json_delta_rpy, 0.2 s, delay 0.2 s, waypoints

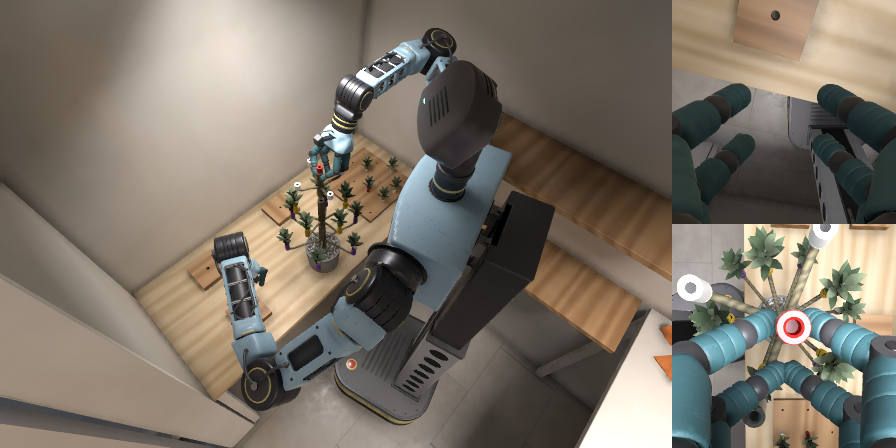R 363 -59 468, 14 40 -91, 97 -23 4, 10, tips 18 -10 130, 19 16 131, -19 5 127, -19 -5 128. L 430 244 244, 0 0 -100, 0 -100 0, 39, tips 19 28 131, 19 -28 131, -19 -28 131, -19 28 131. Base. Camera 16 495 1201, 27 -49 -83, -87 -50 1

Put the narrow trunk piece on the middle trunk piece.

{"right": {"position": {"x": 1.3, "y": -1.1, "z": -5.1}, "rotation": {"roll": 0.1, "pitch": 0.4, "yaw": 0.4}, "grip": 0.00, "thumb": {"thumb_x": 0.1, "thumb_y": 28.0, "thumb_z": -18.0}, "index": {"index_x": 0.0, "index_y": -43.9, "index_z": -33.9}, "middle": {"middle_x": 0.0, "middle_y": -33.0, "middle_z": -27.0}, "ring": {"ring_x": 0.0, "ring_y": 32.7, "ring_z": -27.8}}, "left": {"position": {"x": -0.3, "y": 0.2, "z": 0.1}, "rotation": {"roll": 0.0, "pitch": -0.1, "yaw": 0.0}, "thumb": {"thumb_x": 0.0, "thumb_y": 0.4, "thumb_z": 0.1}, "index": {"index_x": 0.0, "index_y": -0.2, "index_z": 0.7}, "middle": {"middle_x": 0.0, "middle_y": -0.2, "middle_z": 0.7}, "ring": {"ring_x": 0.0, "ring_y": -0.1, "ring_z": 0.2}}, "base": {"forward": 0.0, "left": 0.2, "turn_left": 0.0}}
